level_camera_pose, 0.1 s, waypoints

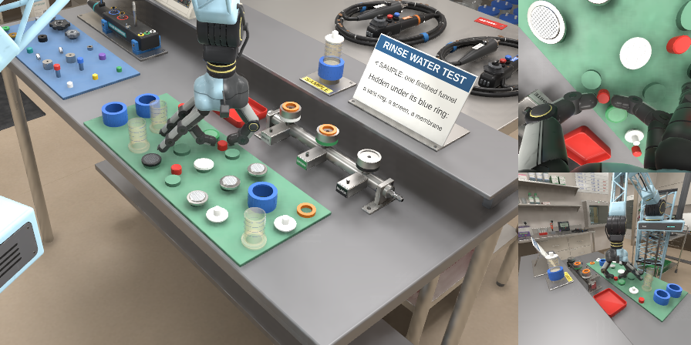R -55 754 1096, 0 100 0, -100 0 -7, 21, tips 0 -24 158, 30 125 157, 0 21 160, -30 125 157. Camera 1626, 2 60 80, 100 -4 0
R486689524500600500400500493021t500500500i500500500m500500500r500500500

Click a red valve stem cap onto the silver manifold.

R486689524500600501400500493011t500504500i500499500m500493500r500500501
